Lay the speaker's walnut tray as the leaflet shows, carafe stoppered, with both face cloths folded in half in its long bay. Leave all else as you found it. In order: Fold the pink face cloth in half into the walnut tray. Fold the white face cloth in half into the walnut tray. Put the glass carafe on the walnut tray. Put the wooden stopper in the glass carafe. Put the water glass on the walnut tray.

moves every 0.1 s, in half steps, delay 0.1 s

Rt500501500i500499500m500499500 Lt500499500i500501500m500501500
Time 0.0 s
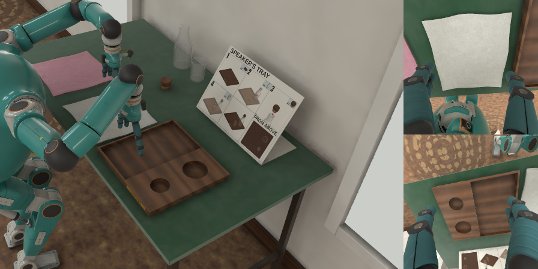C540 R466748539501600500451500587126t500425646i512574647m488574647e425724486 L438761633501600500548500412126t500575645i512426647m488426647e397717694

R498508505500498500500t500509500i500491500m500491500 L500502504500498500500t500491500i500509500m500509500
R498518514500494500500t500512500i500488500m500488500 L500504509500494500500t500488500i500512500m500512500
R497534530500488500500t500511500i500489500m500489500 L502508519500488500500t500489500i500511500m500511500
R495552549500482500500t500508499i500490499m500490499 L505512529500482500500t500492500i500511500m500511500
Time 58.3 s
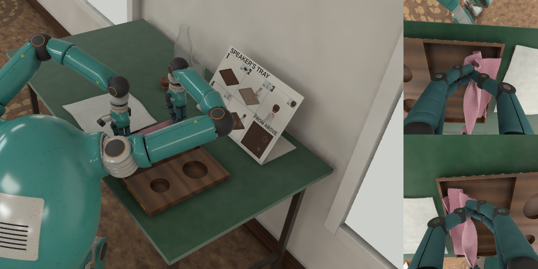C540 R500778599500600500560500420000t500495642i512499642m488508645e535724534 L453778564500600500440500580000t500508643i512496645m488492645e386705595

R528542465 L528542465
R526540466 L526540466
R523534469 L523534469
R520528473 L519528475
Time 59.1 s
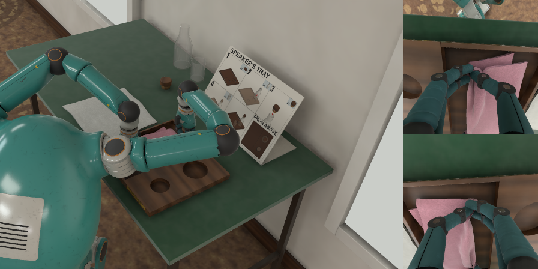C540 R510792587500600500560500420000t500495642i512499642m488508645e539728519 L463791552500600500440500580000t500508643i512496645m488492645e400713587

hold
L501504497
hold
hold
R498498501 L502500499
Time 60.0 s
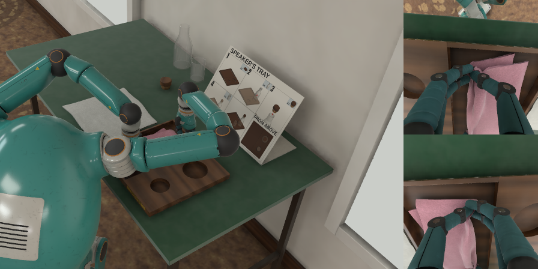C540 R509792587500600500561500421000t500496642i512499642m488508645e539729518 L464791550500600500439500579000t500507643i512496645m488492645e402713585

R492500511500492500500 L510500489500492500500
R492500511500492500500 L511500490500490500500
R493502508502492499500i500492496 L509500491500492500500
R494502507502494499500 L506502493500494500500
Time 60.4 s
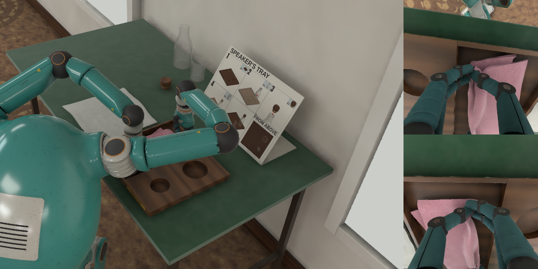C540 R508792589500600500566500425000t500496642i512499642m488508645e539728521 L466791548500600500434500575000t500507643i512496645m488492645e404713583

R495500504500496500500 L504502494499496498500
hold
hold
hold
Rt500514492i500495497m500486493 L499498503t500485492i500512493m500513494
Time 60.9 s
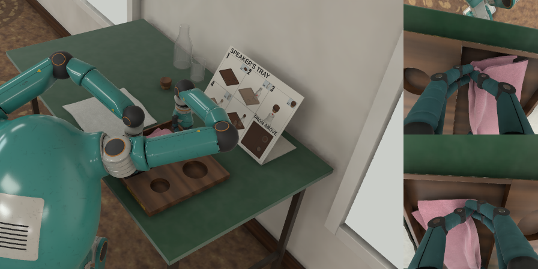C540 R507792590501600500568500427000t500496642i512499642m488508645e538728522 L467791547500600500432500574000t500507643i512496645m488492645e404713582

Rt500500499i500507502m500498498 L498496505t500498498i500499498m500501498
Rt500484503i500517504m500512501 L496496506t500513502i500484501m500488501
Rt500480503i500523504m500517501 L495496504t500518503i500480502m500483502
Rt500477503i500521503m500517501 L497498504501500502500t500520503i500479502m500482502
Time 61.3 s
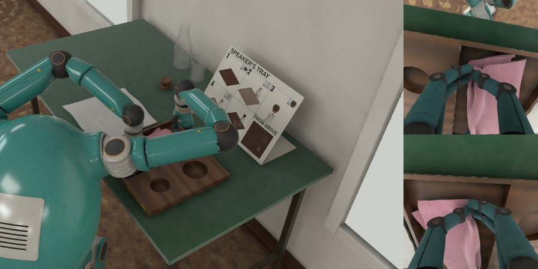C540 R507792590500600500568500427000t500493642i512504643m488510645e538728522 L467790547501600500432500574002t500510643i512493645m488490645e404713582

Rt500488501m500510500 Lt500510502i500489501m500491501
Rt500496500m500503500 Lt500503500i500496500
hold
Ri500499500
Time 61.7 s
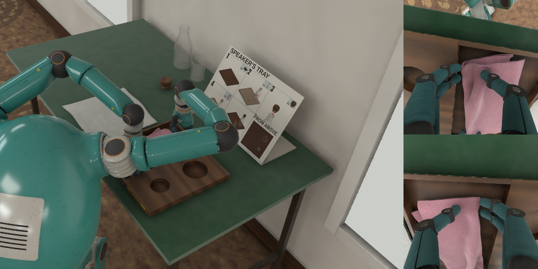C540 R507792590500600500568500427035t500473645i512524646m488526646e538728522 L466790548500600500432500574035t500527646i512475647m488474647e404712582

Rt500504500i500497500m500498500
Rt500506499i500495499m500496499
R500496500 L500496500
R500490500m500497500 L500490500
R500484500t500501500 L500484500
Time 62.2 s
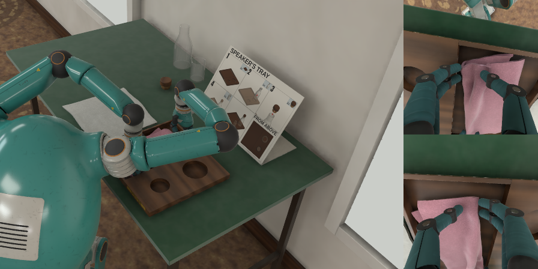C540 R507792590501600500568500427027t500478645i512521646m488522646e538728522 L466790548500600500432500574035t500526645i512475647m488474647e404712582

R500480500t500499501i500499501m500500501 L500480500
R500478500t500495501i500505501m500504501 L500478500
R500480500 L500478500
R500486500 L500486500
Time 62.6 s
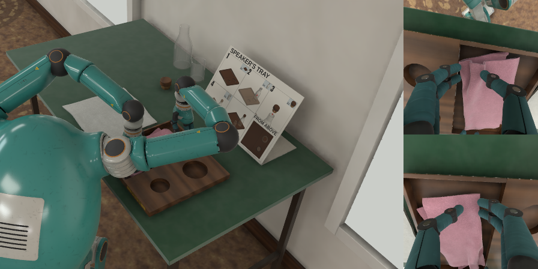C540 R507787590501600500568500427027t500477645i512521646m488522646e538728522 L466786548500600500432500574035t500526645i512475647m488474647e403710582

hold
hold
R501502497501500502500 L500502504t500502500i500498500m500499500
R501504493504500503500 L498504510501498502500t500503500i500497500m500498500
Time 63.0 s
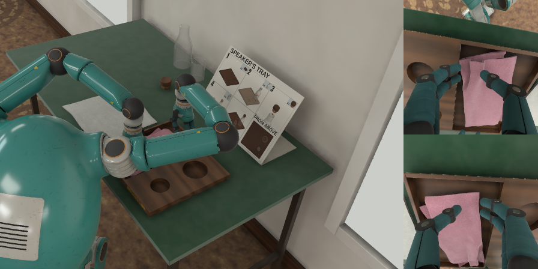C540 R507786590501600500568500427034t500474645i512525646m488525647e538728522 L466784548500600500432500574035t500526645i512475647m488474647e402710582

R500508491504498505500 L496508515503496501500
R500512491504498505500 L497510517504496503500
R501516493504498505500 L498514514501496502500
R502518495 L498518510501498502500
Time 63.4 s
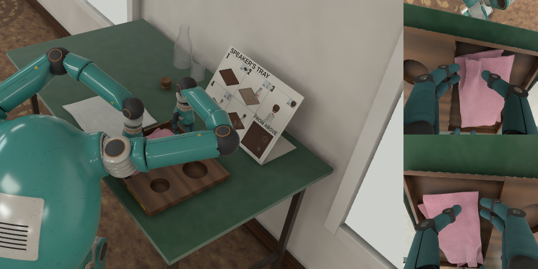C540 R507787588498600503569504427034t500474645i512525646m488525647e539729518 L466785551499600502431498572040t500529645i512472647m488473647e402710583

R501518497501500502500 L498520505
R501518497 L500518500
R502516499 L500514500
R500512500 L500512500
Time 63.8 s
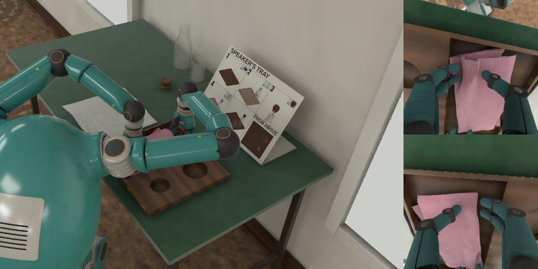C540 R507791587496600504569506428034t500474645i512525646m488525647e539729516 L465789552498600502430497571040t500529645i512472647m488472647e403712583

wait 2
R500500500
hold
Rt500504500i500496500m500495500 Lt500496500i500504500m500505500
Ri500495500 Li500505500m500506500
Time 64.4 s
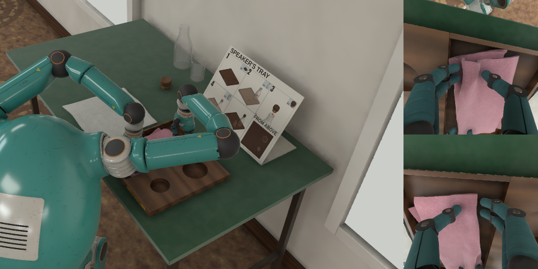C540 R507793587496600504569506428034t500474645i512525646m488525647e539730516 L465791552498600502430497571040t500529645i512472647m488472647e403713583

Rt500504500m500494500 Lt500496500i500505500
Rt500505500i500495500m500494500 Lt500496500i500505500m500506500
Ri500495500m500494500 Lt500496500i500505500m500506500
Rt500505500i500495500m500494500 Lt500496500i500505500m500506500
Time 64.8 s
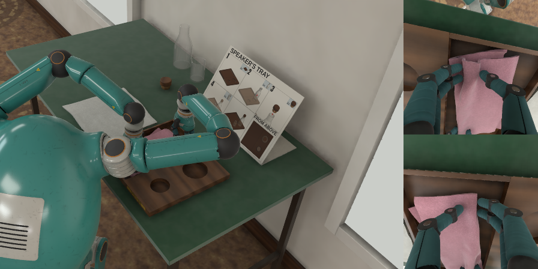C540 R507793587496600504569506428024t500479645i512520646m488519647e539730516 L465791552498600502430497571030t500524645i512477647m488478647e403713583

Rt500505500i500495500m500494500 Lt500496500i500505500m500506499
Rt500505500i500495500m500494500 Lt500496500i500505500m500506499
Rt500505500i500495500m500494500 Lt500496500i500505500m500506500
Rt500505500i500495500m500494499 Lt500496500i500505500
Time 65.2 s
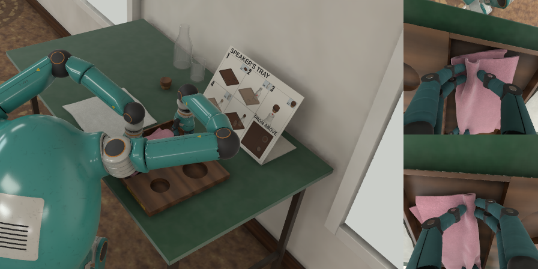C540 R507793587496600504569506428013t500484646i512514647m488512647e539730516 L465791552498600502430497571018t500519645i512483647m488485646e403713583

Rt500505500i500495500m500493499 Lt500496500i500505500m500505500
Rt500506500i500495500m500493499 Lt500496500i500505500m500505500
Rt500506500i500495500m500494500 Lt500496500i500505500m500506500
Rt500507499i500494499m500493499 Lt500496500i500506500m500505500
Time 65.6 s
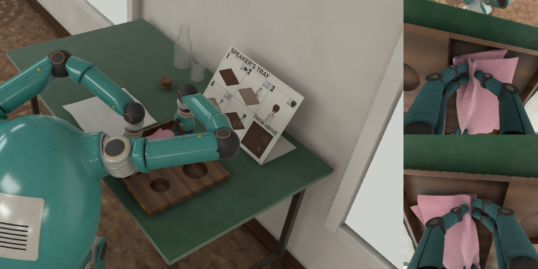C540 R507793587496600504569506428004t500488646i512509647m488508647e539730516 L465791552498600502430497571008t500515645i512488647m488491647e403713583

Rt500502499i500493500m500492499 Lt500495500i500506499m500506499
Ri500493499m500496498 Lt500495500i500506499m500507499
Ri500492499m500496498 Lt500496499i500507499
Rt500515494i500491495m500488494 Lt500499499
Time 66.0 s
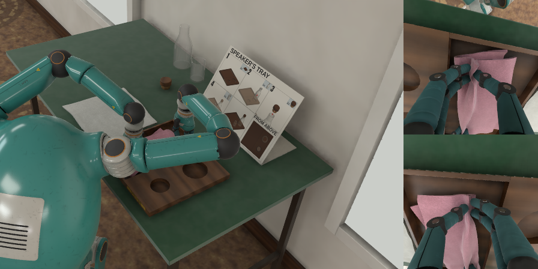C540 R507793587496600504569506428003t500487647i512506648m488506649e539730516 L465791552498600502430497571003t500513646i512492647m488494648e403713583

Rt500524489i500485492m500481491 Lt500497499i500505499m500504498
Rt500531483i500480488m500476487 Lt500487495i500509496m500510495
Lt500477489i500515492m500517491
Ri500481489 Lt500471484i500521488m500522487
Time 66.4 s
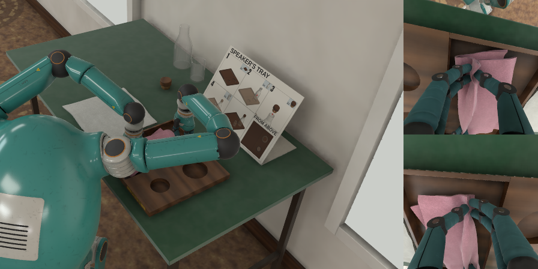C540 R507793587496600504569506428000t500490646i512504647m488505648e539730516 L465791552498600502430497571002t500514647i512494648m488496648e403713583

Rt500527484 Lm500522488
Li500520489
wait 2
R499494503 L498494501
R497488504 L497486504
R496480506 L496478506
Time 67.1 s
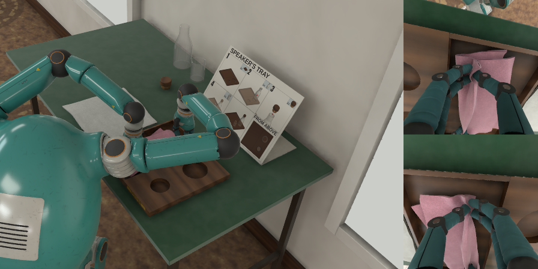C540 R507792588496600504569506428000t500490646i512504647m488505648e539729516 L465790552498600502430497571000t500512646i512495647m488496647e403712583

R494472507 L494474507
R490466511 L490468511
R486464518500502500500 L485464520500502500500
R479456530499506498500 L475458532497504499500
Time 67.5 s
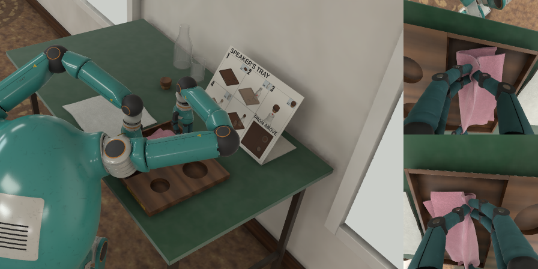C540 R505785590496600504569506428000t500490646i512504647m488505648e539729518 L463784555498600502430497572000t500512646i512495647m488496647e400709585

R469446541496508497500 L465450543497508499500
R460436552496508497500 L456440556497510499500
R458432555496508497500 L452436563497510499500
R458430555496508497500 L453436560497510499500
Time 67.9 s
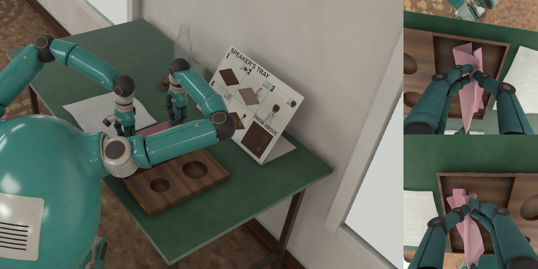C540 R498773599498600502564503424000t500491646i512504647m488505648e536724530 L455772565499600501435499576000t500512646i512495647m488496647e390704592

R460432552496508497500 L456436556498508501500
R466440545499506498500e465478561 L461442549500506500500
R470448539499504498500 L468448540500504500500
R477458531 L475458532
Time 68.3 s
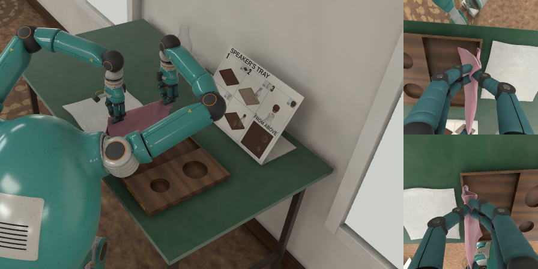C540 R490759610500600501560501420000t500491646i512504647m488505648e528718546 L446758577500600500439500579000t500511646i512495647m488496647e376700598

R483464524 L483466526
R490476516 L490476516
R494486510 L493484508
L495494504
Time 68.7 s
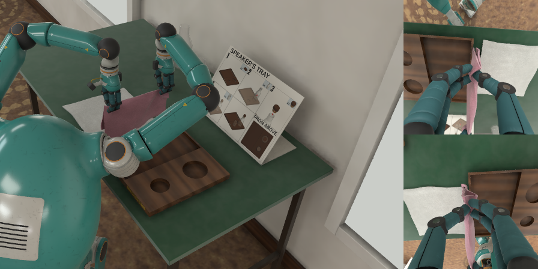C540 R486752615500600500560500420000t500491646i512504647m488505648e523714552 L443752582500600500439500580000t500511646i512495647m488496647e371698599

R499500503
R501500502 L500500500
R500500500
hold
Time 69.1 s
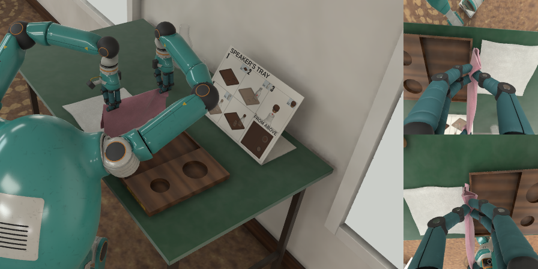C540 R486751615500600500560500420000t500491646i512504647m488505648e522714553 L442751582500600500439500580000t500511646i512495647m488496647e370698599

hold
hold
hold
hold
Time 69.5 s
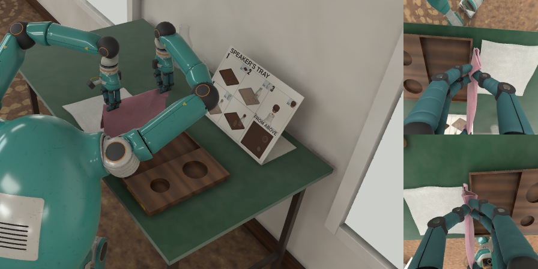C540 R486751615500600500560500420000t500491646i512504647m488505648e522714553 L442751582500600500439500580000t500511646i512495647m488496647e370698599

hold
hold
hold
hold
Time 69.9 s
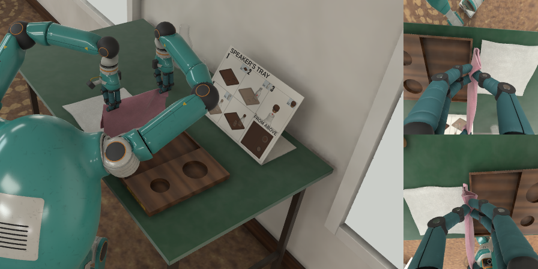C540 R486751615500600500560500420000t500491646i512504647m488505648e522714553 L442751582500600500439500580000t500511646i512495647m488496647e370698599

hold
hold
hold
hold
R505502496 L504502494
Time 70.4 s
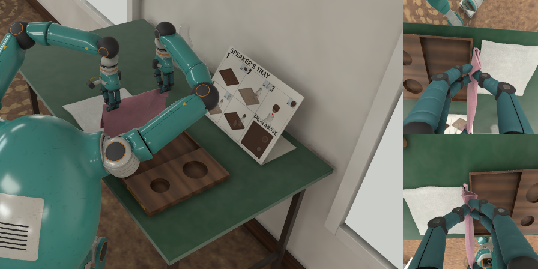C540 R486751615500600500560500420000t500491646i512504647m488505648e523714553 L442751582500600500439500580000t500511646i512495647m488496647e370698599

R506504490 L506504490
R510506484 L510506484
R515508480 L512510479
R514512478 L514514478
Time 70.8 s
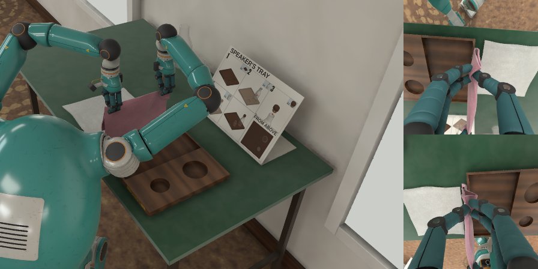C540 R488753612500600500560500420000t500491646i512504647m488505648e524715551 L444752580500600500439500580000t500511646i512495647m488496647e372698598

R515518480 L515520480
R514524482 L513526481
R512530483 L510530484
R509532487 L509532487
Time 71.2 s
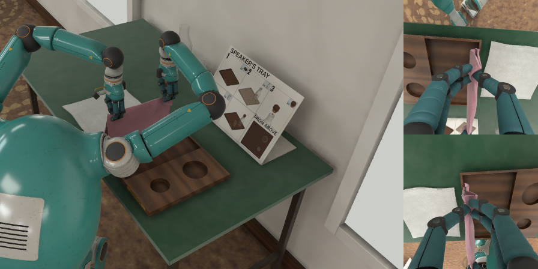C540 R491757608500600500560500420000t500491646i512504647m488505648e528717546 L447757575500600500439500580000t500511646i512495647m488496647e376699597

R510534489 L508536489
R511538486 L508540489
R512540483 L509542487
R517542479 L512542483
